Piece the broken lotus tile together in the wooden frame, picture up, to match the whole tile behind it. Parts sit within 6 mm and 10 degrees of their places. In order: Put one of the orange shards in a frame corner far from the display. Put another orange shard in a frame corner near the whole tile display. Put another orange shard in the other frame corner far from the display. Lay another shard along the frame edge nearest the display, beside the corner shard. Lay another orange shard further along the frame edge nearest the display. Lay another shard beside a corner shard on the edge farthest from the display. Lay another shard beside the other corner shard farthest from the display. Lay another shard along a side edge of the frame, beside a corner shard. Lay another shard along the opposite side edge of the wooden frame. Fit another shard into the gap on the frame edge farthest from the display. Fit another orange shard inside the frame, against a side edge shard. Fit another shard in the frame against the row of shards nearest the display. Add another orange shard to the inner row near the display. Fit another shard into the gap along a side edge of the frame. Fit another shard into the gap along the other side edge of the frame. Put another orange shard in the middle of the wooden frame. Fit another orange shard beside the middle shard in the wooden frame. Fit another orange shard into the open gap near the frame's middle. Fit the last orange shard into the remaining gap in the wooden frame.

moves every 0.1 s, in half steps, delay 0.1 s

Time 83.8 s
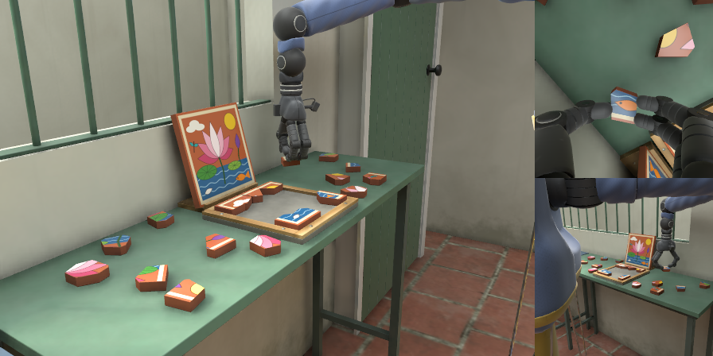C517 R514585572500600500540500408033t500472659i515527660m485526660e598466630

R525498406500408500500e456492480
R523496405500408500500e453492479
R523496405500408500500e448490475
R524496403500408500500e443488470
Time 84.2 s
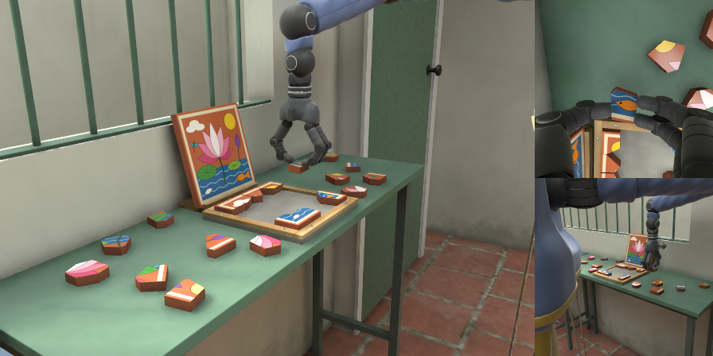C517 R518584553500600501589501453033t500472659i515527660m485526660e588464626

R524496403500406500500
R524496403500408500500
R525498404500408500500e438492461
R523496405498408499500e436486456
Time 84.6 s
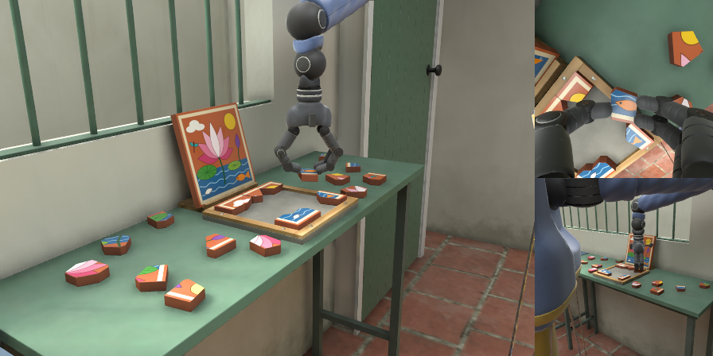C517 R522584535500600501599500511033t500472659i515527660m485526660e575461618

R522496407499410497500
R520496415500418500500
R520500426500430500500
R516502444500446500500
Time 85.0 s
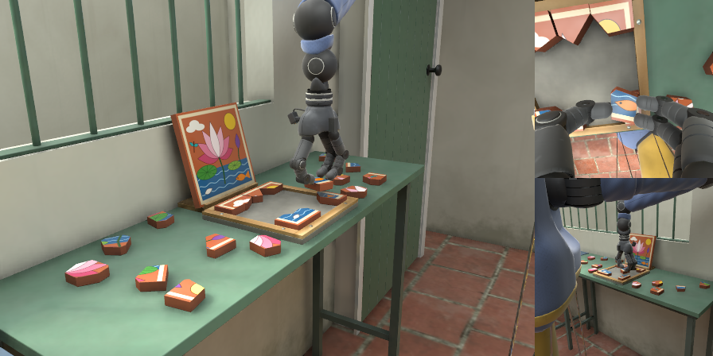C517 R527584514500600500566500575033t500472659i515527660m485526660e560459607

R511504461498464499500
R505504478498480499500e491502491
R504502491500492500500e496498498
hold
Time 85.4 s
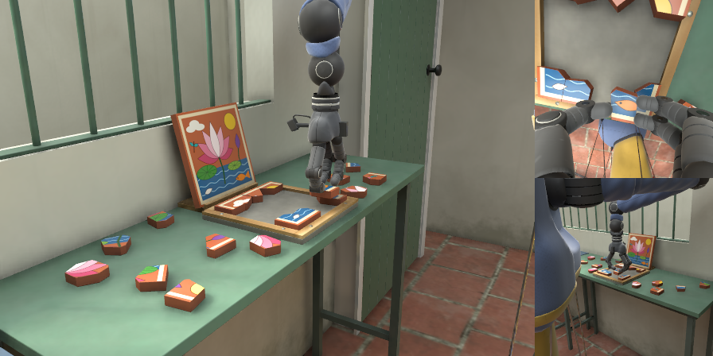C517 R529586505501600500542500591033t500472659i515527660m485526660e553459601

hold
R501498498
hold
hold
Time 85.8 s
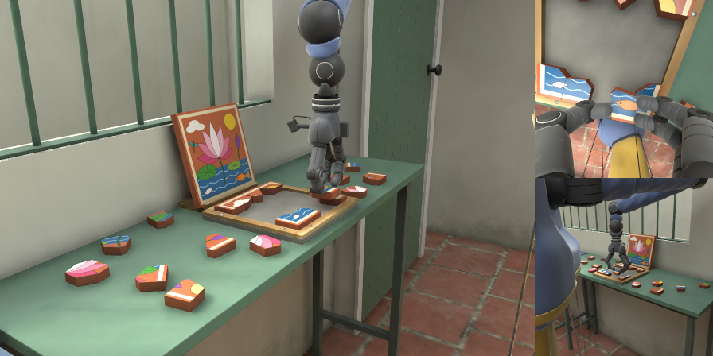C517 R529586505500600500541500591033t500472659i515527660m485526660e552459600

Rt500507497i500494499m500493497
hold
hold
R501500498
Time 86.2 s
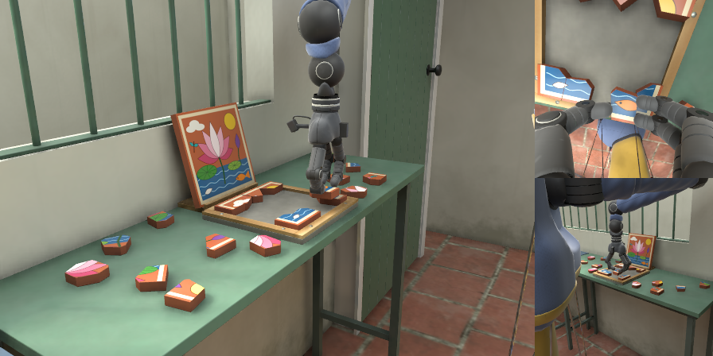C517 R529586505500600500541500591033t500472659i515527660m485526660e552459600

R501506498498498499500
R499510497499498497500
R501510498
R501508498
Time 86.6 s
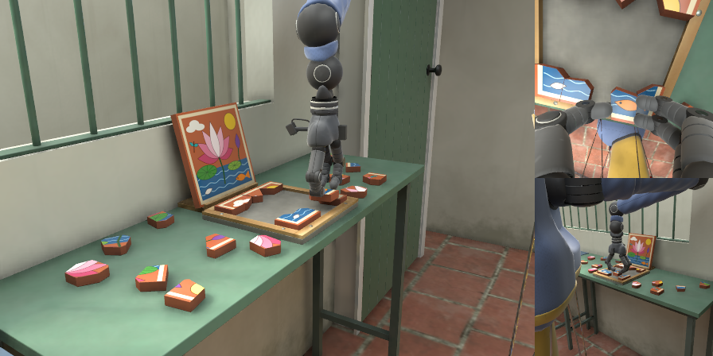C517 R529587505501600500541500591032t500471659i515527660m485526660e552460600

R503508499
R504508500
R504508502
R504508502
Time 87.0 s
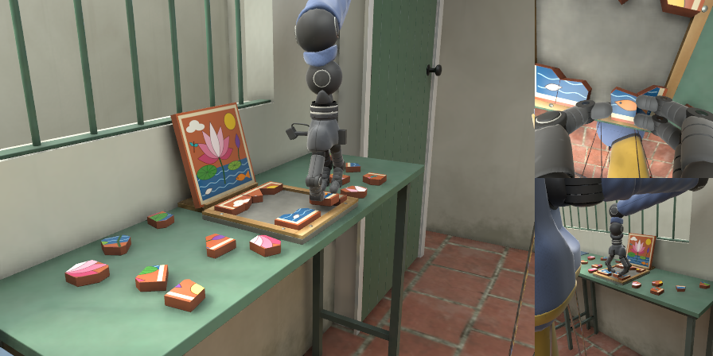C517 R529590505502600500540500591032t500471659i515527660m485526660e551461600

R504504500
R506500496
R506498496
R503500497
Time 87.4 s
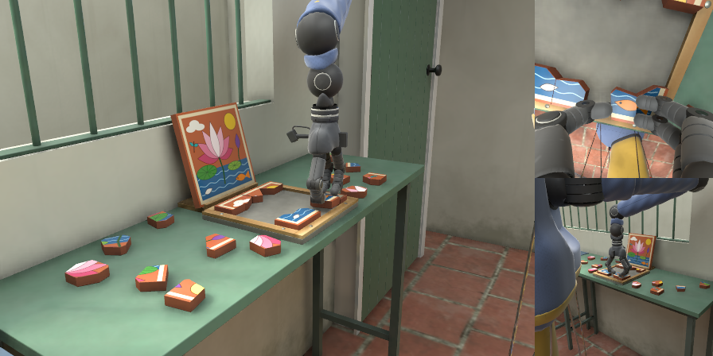C517 R529591505502600500541500591032t500471659i515527660m485526660e551462600

hold
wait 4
Rt500504498i500496498m500496498
R503496499t500501500i500499500m500499500
Rt500499500i500501500m500501500
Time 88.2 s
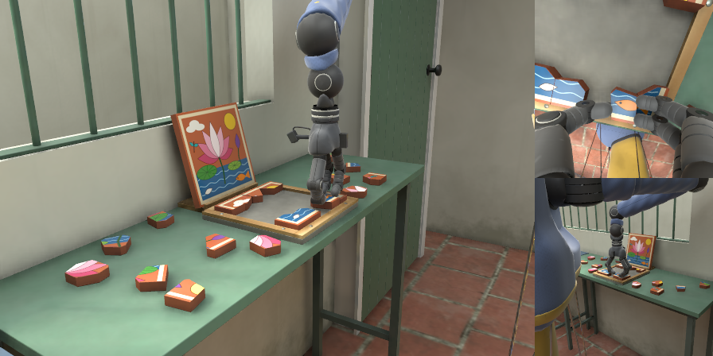C517 R529592505502600500541500591033t500471659i515527660m485526660e551462600

R500492496t500497500i500503500m500503500
R490478489499506502500t500496500i500505500m500505500
R478466477501514503500t500494500i500507500m500507500
R458464462501522503500e471480467
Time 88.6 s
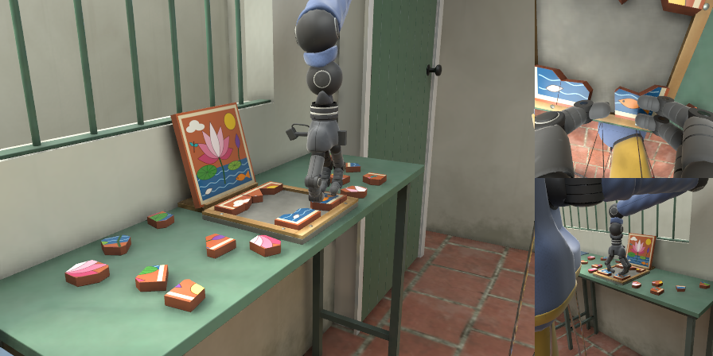C517 R528589504501600499543500590039t500468659i515530661m485530660e551462600

R441472445501530503500e456480452
R425484433500538500500e443488435
R412490423500546500500
R407496419500548500500
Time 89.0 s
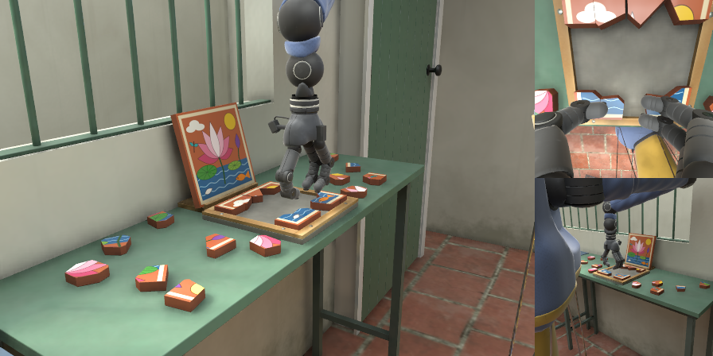C517 R514585492500600500563500577047t500465659i515534661m485534660e542457589

R409498420500548500500
R409496420499548502500
R409498420499548502500e449510414
R412504421499546502500e453512418
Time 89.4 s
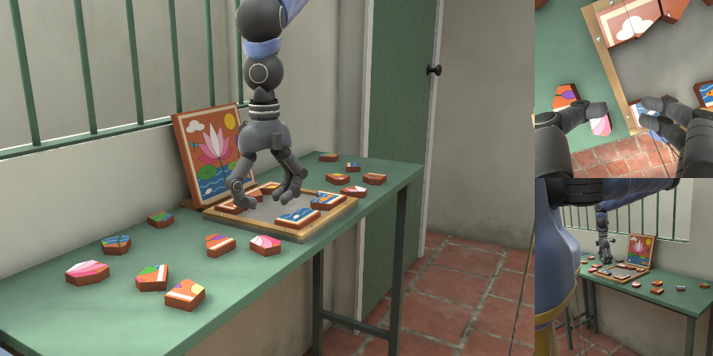C517 R494585476501600500586499550047t500465659i515534661m485534660e529459572

R416510428499542502500
R429514438501536503500
R445518451501528503500
R466512467499518502500
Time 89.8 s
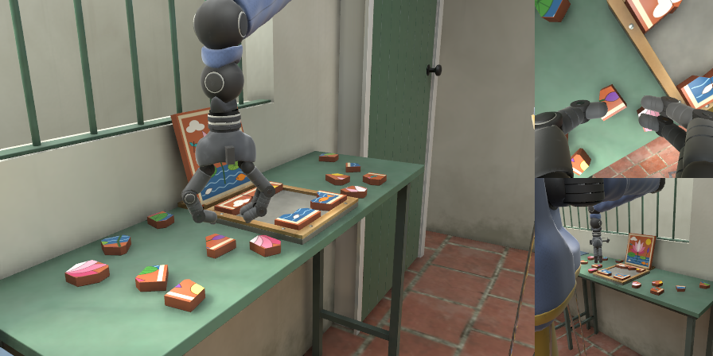C517 R477588462501600501597499523047t500465659i515534661m485534660e519462554

R483506484498510504500
R494502493
hold
hold
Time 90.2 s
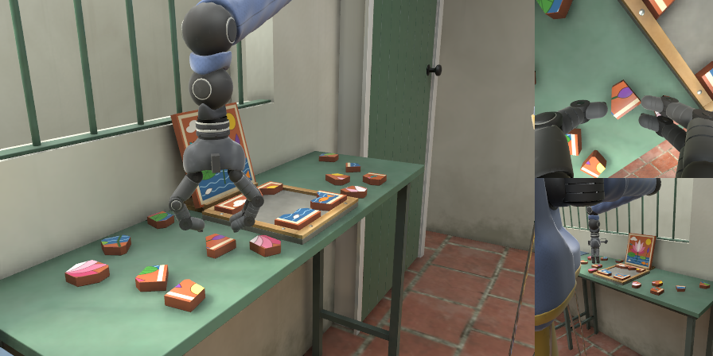C517 R473589458500600500599500517047t500465659i515534661m485534660e517464549

hold
hold
R501512498
R501524498501500498500
R503530499
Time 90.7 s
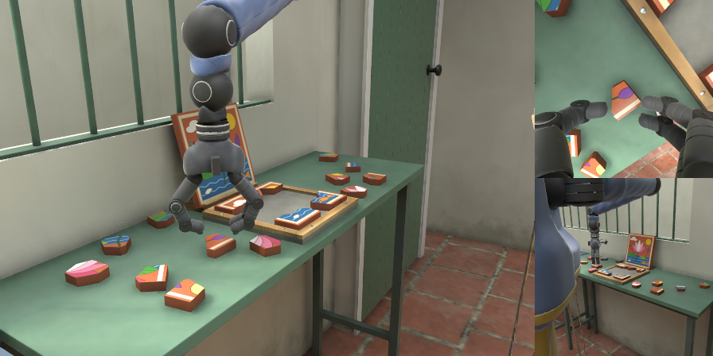C517 R473592458500600500599500517047t500465659i515534661m485534660e517465549

R501522498
R501512498
hold
hold
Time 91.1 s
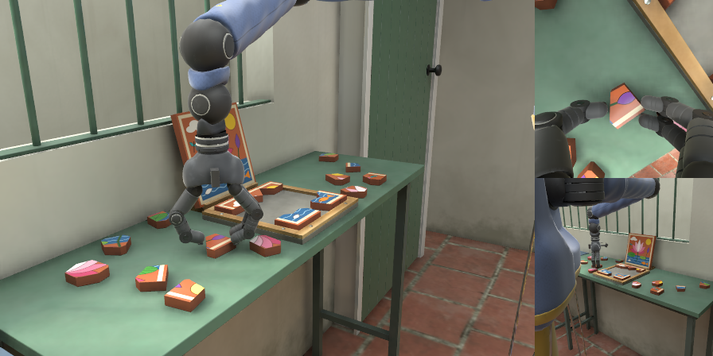C517 R473596459501600500599499517047t500465659i515534661m485534660e517468547

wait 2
Rt500504500i500496500m500495500
hold
Rm500495500
Rt500506500i500494500m500501500
Rt500501499i500499499m500499499
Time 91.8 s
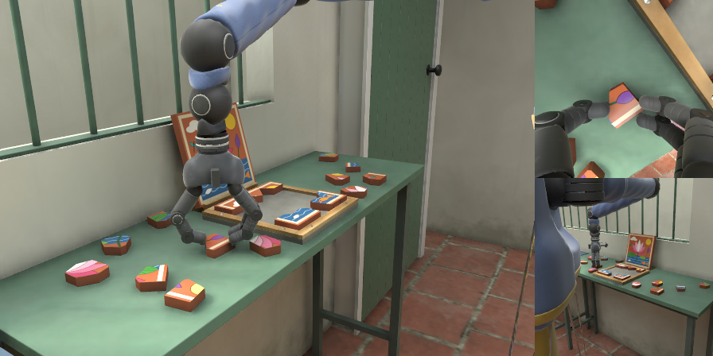C517 R473596459501600500599499517040t500468659i515531661m485530660e517469547

Rt500503499i500497499m500497499
Rt500504497i500496497m500495498
Rt500505498
Ri500495498m500495499
hold
R503496497
R503494499
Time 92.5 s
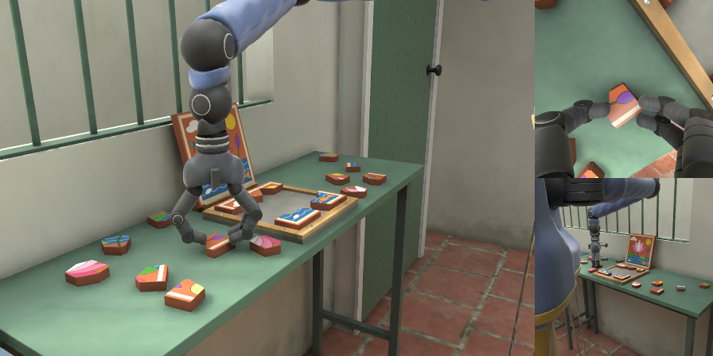C517 R473596459501600500599499517039t500469659i515530660m485530660e517469548

R503490499
R503488499499500502500t500506497m500494498
R506480505499496502500
R516468518499486502500e510474522
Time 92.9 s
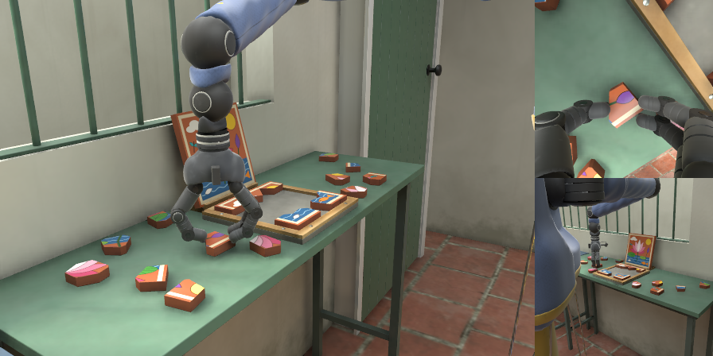C517 R473595458500600500599500517039t500468659i515530660m485530660e517468548

R529458539500472500500t500507497i500495498e519464541
R545454562500456500500i500494498m500493498
R558462585502442501500t500508497
R567472600502430501500
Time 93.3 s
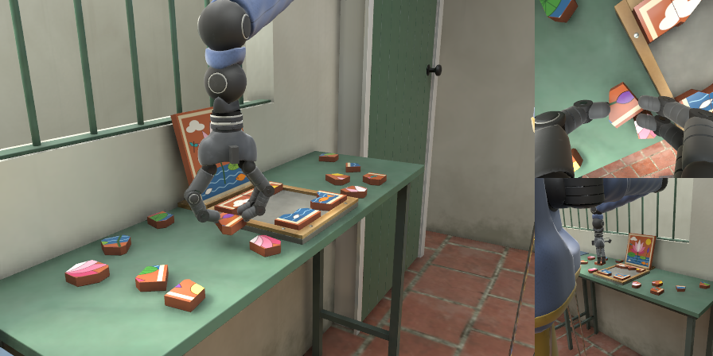C517 R480587469499600499592501540039t500468659i515530660m485530660e521461557

R574484608500422500500
R577492611501420498500e569480605
R577496611503420499500e573484601
R576496609503420499500e578488596
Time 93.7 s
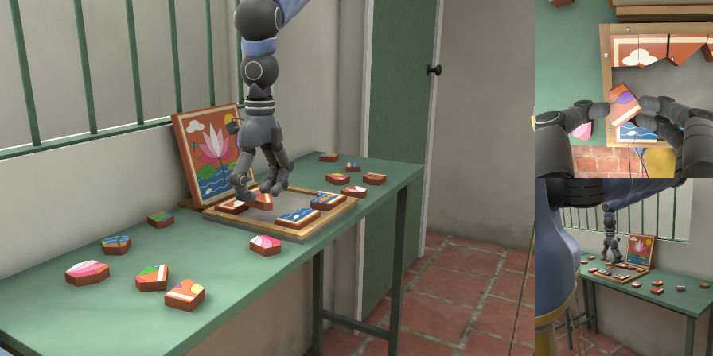C517 R495584491499600499556501583039t500469659i515530661m485530660e534456579

R577500607503422499500e587498600
R570496604502426501500e590500593
R564500592503434499500e584504581
R553502576501444498500e574506566
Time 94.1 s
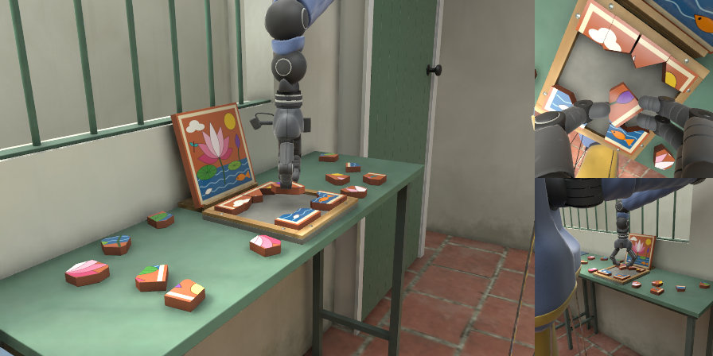C517 R510584514499600499504501600039t500469659i515530661m485530660e552454600

R538504552501460498500
R521504531503476499500
R511504514503488499500
hold
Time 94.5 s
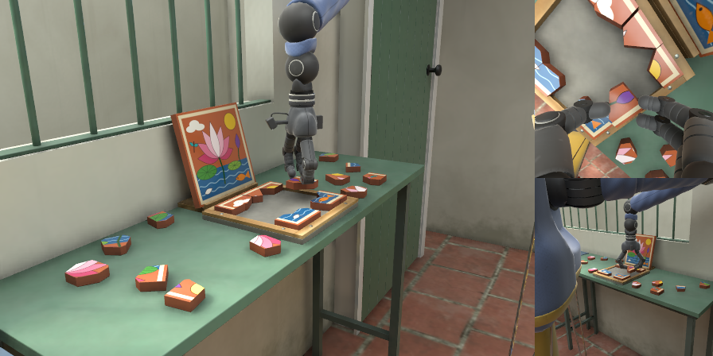C517 R517586524500600499479501598039t500469659i515530661m485530660e564455610

hold
hold
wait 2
R501498498
R501504498502500496500
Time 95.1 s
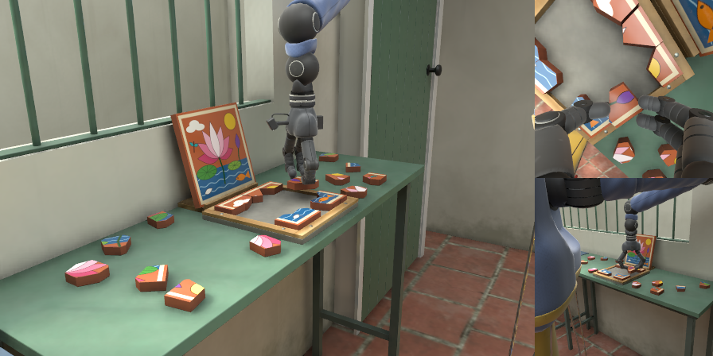C517 R518586524500600499478501597039t500469659i515530661m485530660e564455610

R501508498501502494500
R501508498
R503508499
R503508497
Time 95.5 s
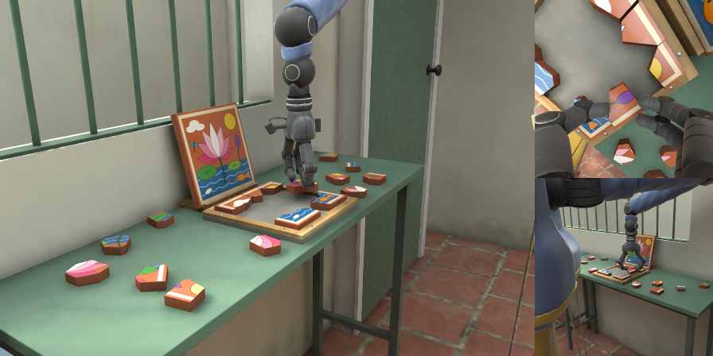C517 R517588524503600500479501598039t500469659i515530661m485530660e562456609

R503508497
R503508497
R503508497
R503506497
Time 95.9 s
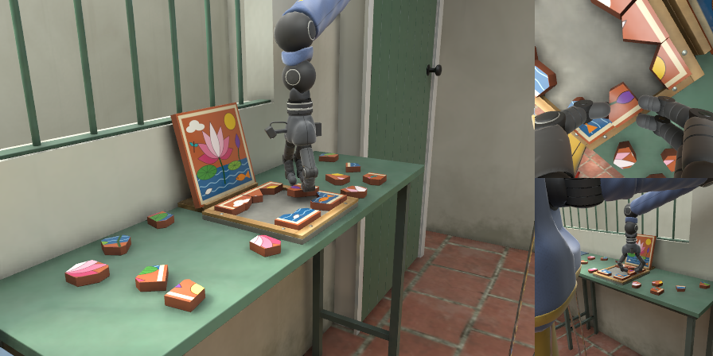C517 R518591524503600500479501598039t500469659i515530661m485530660e562457609

R504504500
R506502501
R504502500
R503502499
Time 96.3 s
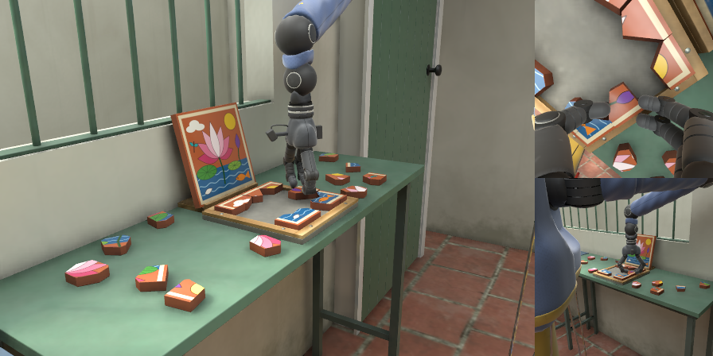C517 R518592524503600500479501598039t500469659i515530661m485530660e562458609

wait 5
Rt500504498i500497499m500496499
R503496499t500501500i500499500m500499500
Rt500498500i500502500m500502500
R503494497t500497500i500503500m500503500
R502490496t500495500i500505500m500505500
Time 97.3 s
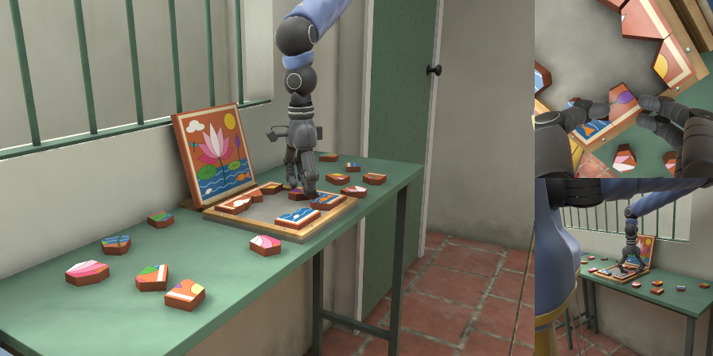C517 R518593524503600500479501598039t500468659i515530661m485530660e562458609

R500486496t500495502i500505502m500505502
R493474486502506501500
R483464470501514503500
R467466446500524504500e463482466
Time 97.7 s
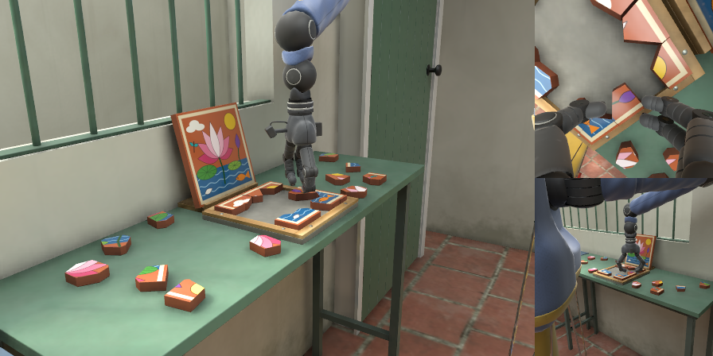C517 R517589522503600500481501598051t500463661i515536662m485536662e561457608

R452474426500534504500e441484445
R439484407501542503500e421492423
R431494395500550500500e413500411
R427498389500552500500e416506408
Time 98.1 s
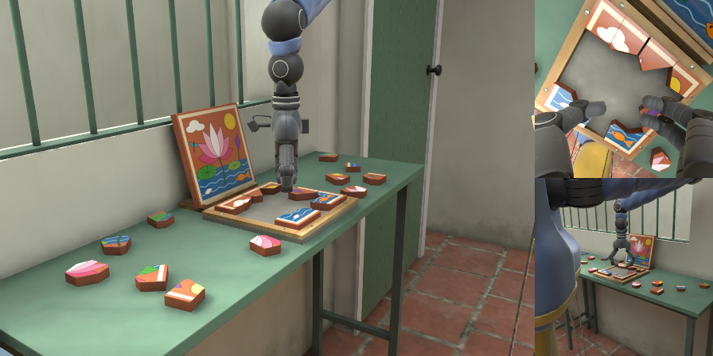C517 R506585506501600500508500600051t500462661i515536662m485536662e549453597

R427496389499552502500e422510404
R428494387499552502500e428512402
R428494387499552502500e433514400
R427498389499552502500e438520398
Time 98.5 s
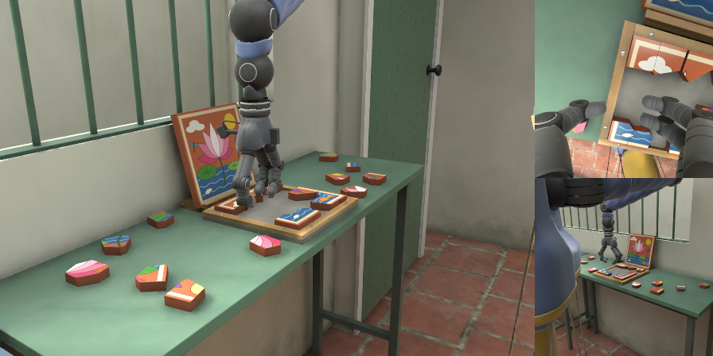C517 R490585483501600500545499589051t500462661i515536662m485536662e532454575

R425496388499552502500e445520399
R425498388499552502500e448520391
R427496389499552502500
R427496389499552502500
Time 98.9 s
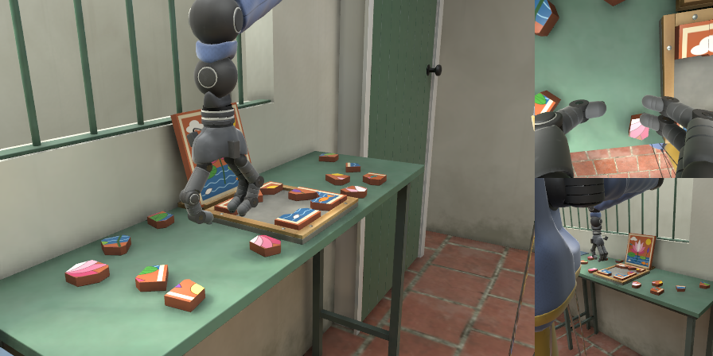C517 R473585460501600500575499566051t500462661i515536662m485536662e519458552

R428498391499552502500e464524385
R431502395499550502500e470502377
R434506398499546502500e475506375
R444512414501538503500e482522398
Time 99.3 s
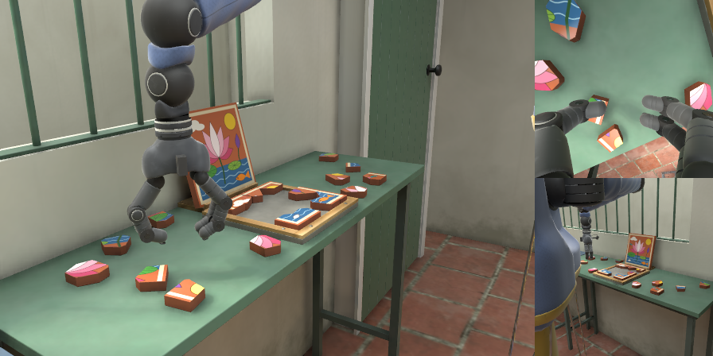C517 R458586438501600500594499534051t500462661i515536662m485536662e511461527

R457518435499532502500e488530418
R472514459498520504500e495526447
R484506477498510504500
R495502491501504503500
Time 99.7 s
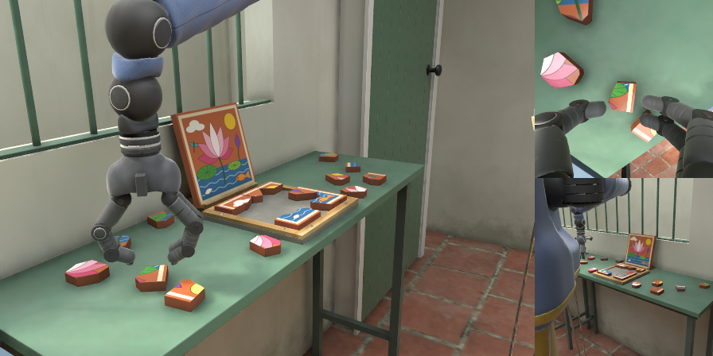C517 R449589425501600500599499515051t500462661i515536662m485536662e508464509

hold
hold
hold
hold
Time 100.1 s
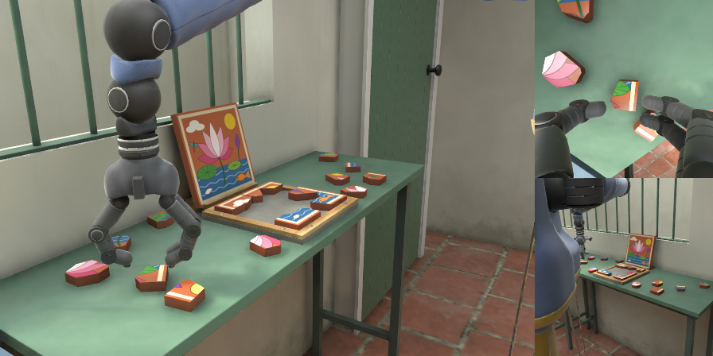C517 R449589425500600500599500514051t500462661i515536662m485536662e508465507

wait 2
R502512496
R502526496
R502532496
R503526499
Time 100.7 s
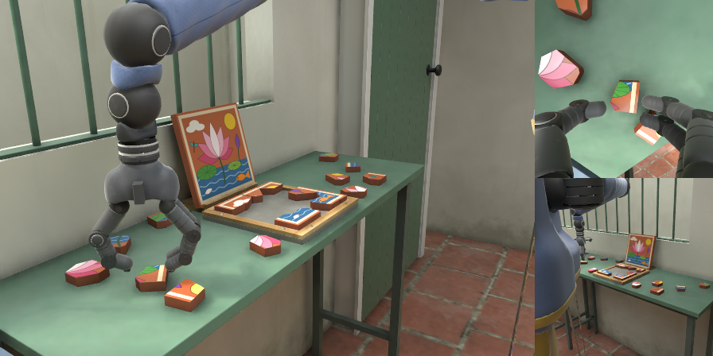C517 R449592424500600500599500514051t500462661i515536662m485536662e508467507

R503514499
hold
hold
hold
hold
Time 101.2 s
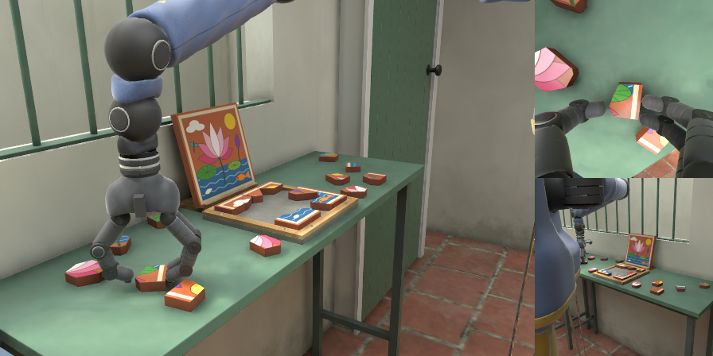C517 R449596424500600500599500514051t500462661i515536662m485536662e508469506

Rt500506498i500495498m500495498
hold
Rt500505498
Ri500497499m500496499
Rt500502499i500496499m500496499
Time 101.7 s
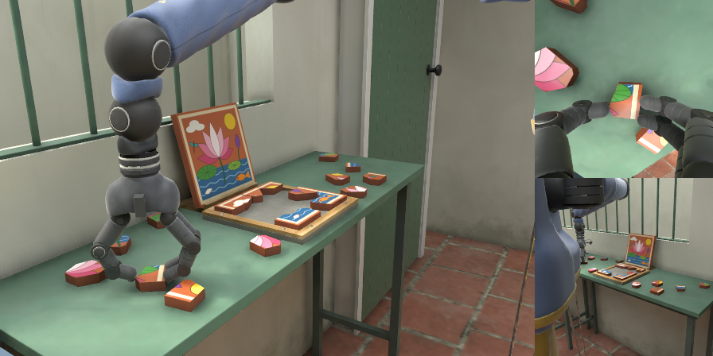C517 R449596424500600500599500514042t500468659i515532661m485531661e508469506

Rt500506499i500498499m500498499
Rt500510497i500496498m500496498
Rt500512496i500494498m500494498
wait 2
R503496499m500492497
hold
R503492499498502499500
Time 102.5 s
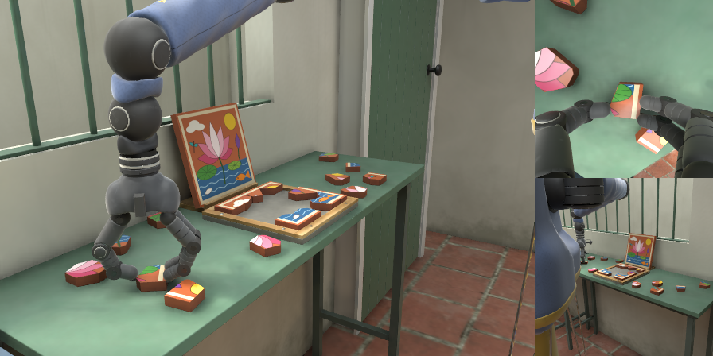C517 R449596424500600500599500514041t500469660i515532661m485532661e508469506

R503488499
R506478505500506500500
R515466515500516500500
R526458531500534500500
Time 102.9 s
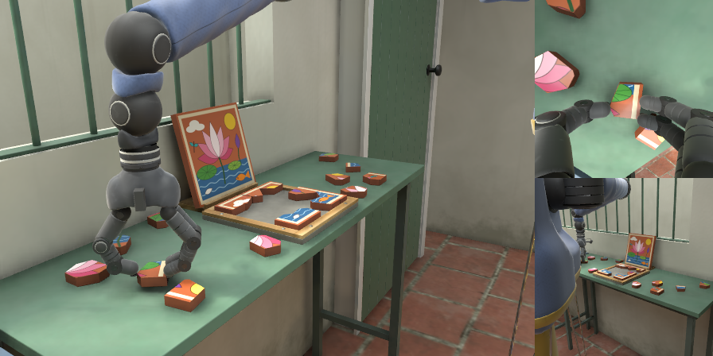C517 R449593425500600500599500510041t500469660i515532661m485532661e508469508

R539458550500554500500e508468561
R551464567500570500500e513470583
R559472579500582500500e518494598
R565484586499590497500e523516606
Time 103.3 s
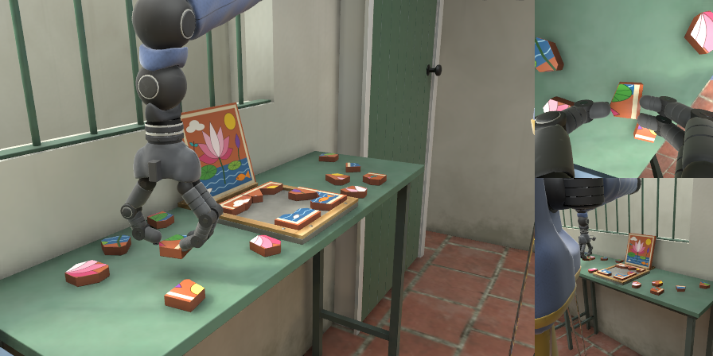C517 R456586435499600499597501476041t500469660i515532661m485532661e510462522

R566492588499592497500
R568498592499596497500
R570498593499598497500
R569498590499596497500
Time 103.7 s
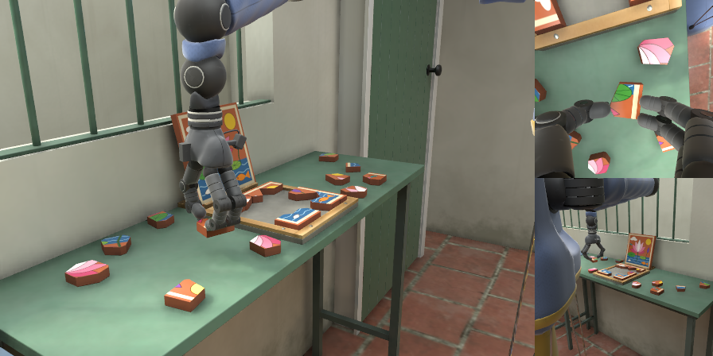C517 R471584456498600499554500416041t500469660i515532661m485532661e516466546

R567498589500596496500
R564498588500594496500
R565500586501590498500
R558500576501580498500
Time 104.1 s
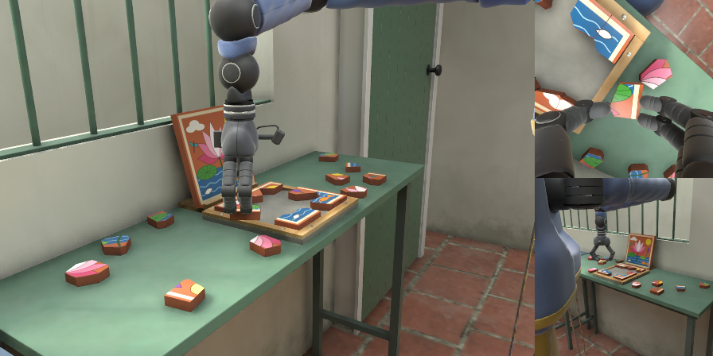C517 R485584475499600500488499401041t500469660i515532661m485532661e526472568

R549502561501568498500
R537506545501550498500
R523506526501530498500
R512502512501516498500
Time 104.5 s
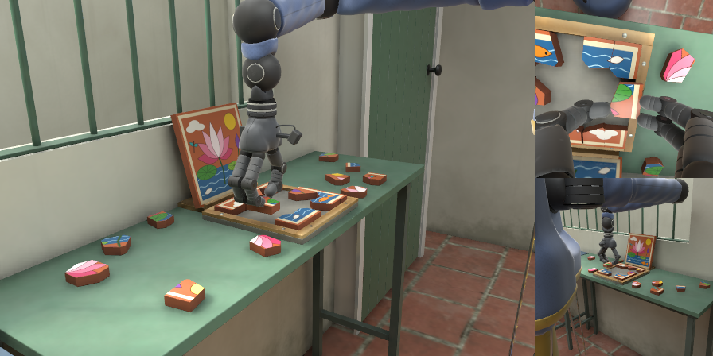C517 R495585487499600500447500415041t500469660i515532661m485532661e535475582

Re490388483
R502498501
Re489386480
Re489386480
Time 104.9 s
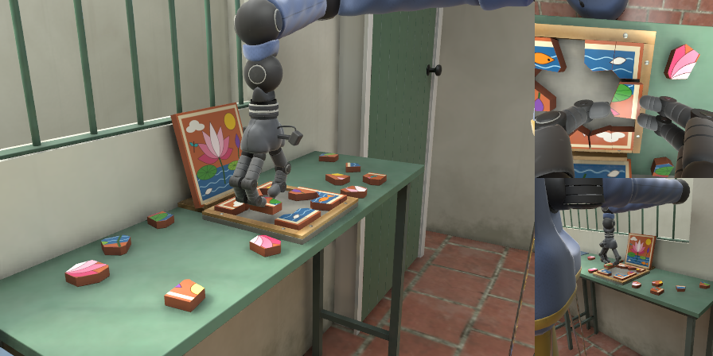C517 R495586488500600501443500418041t500469660i515532661m485532661e536476583

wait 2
R503498497
R503502497e496498500
R504508500501498498500e497496497
R503508499e497492497
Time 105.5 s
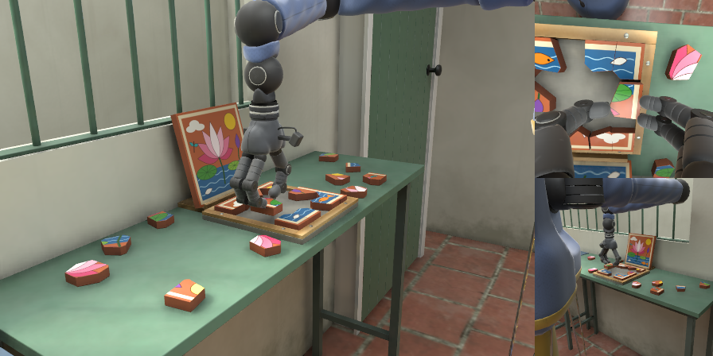C517 R496587488500600501443501418041t500469660i515532661m485532661e536476583

R503508499e495492496
R503508499
R504508500
R503508497
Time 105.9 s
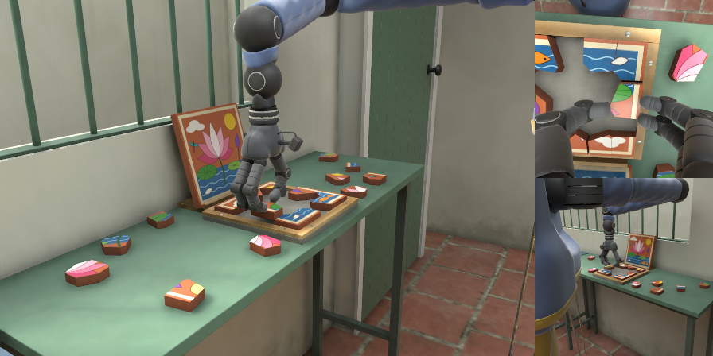C517 R496589489501600501444501417041t500469660i515532661m485532661e535474582

R504508495
R504508495
R502504495
R501502494
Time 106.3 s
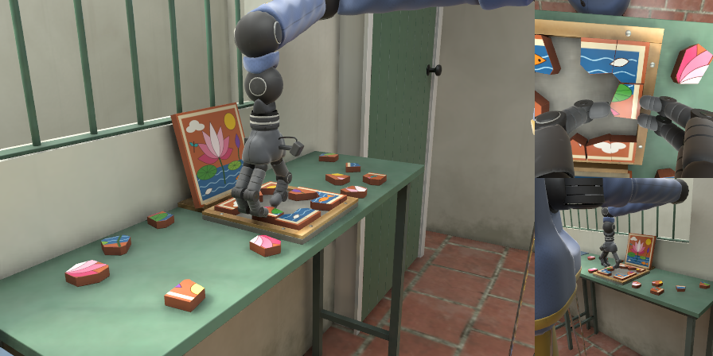C517 R496592488501600501444501417041t500469660i515532661m485532661e535476582

R501502494
R502502496
Re484420477
Re486420478
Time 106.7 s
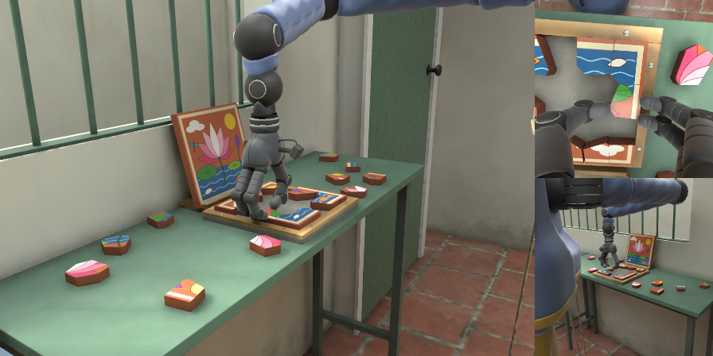C517 R496593488501600501444501417041t500469660i515532661m485532661e535476581

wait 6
Rt500505498i500496499m500496499e500496500
R503496499t500499500i500499500m500499500
R503494497t500498500i500502500m500502500
R503494499t500497500i500503500m500503500
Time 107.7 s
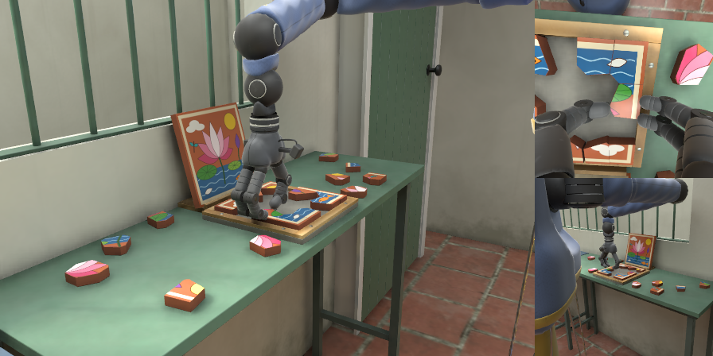C517 R496593488501600501444501417041t500468660i515532661m485532661e535475581

R501490498t500497500i500502500m500502500e495460496
R504484502e496446494
R510470511500504500500t500499499e509450510
R522464529500510500500i500499499m500499499e525466533
